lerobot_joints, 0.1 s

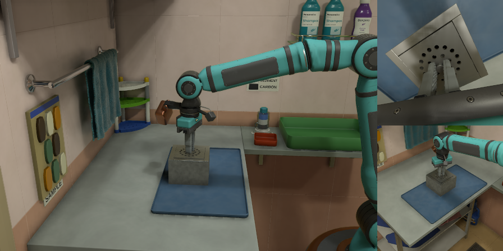R joints 2 8 97 0 74 17, 735 -22 110, 0 0 -100, 32 95 0, 13. Camera 642 1144 607, 8 -94 -33, -100 -8 0
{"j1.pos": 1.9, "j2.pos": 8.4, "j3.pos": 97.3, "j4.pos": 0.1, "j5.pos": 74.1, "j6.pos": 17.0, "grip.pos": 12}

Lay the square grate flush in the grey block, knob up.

{"j1.pos": 1.8, "j2.pos": 8.4, "j3.pos": 97.6, "j4.pos": 0.1, "j5.pos": 73.8, "j6.pos": 17.0, "grip.pos": 0}
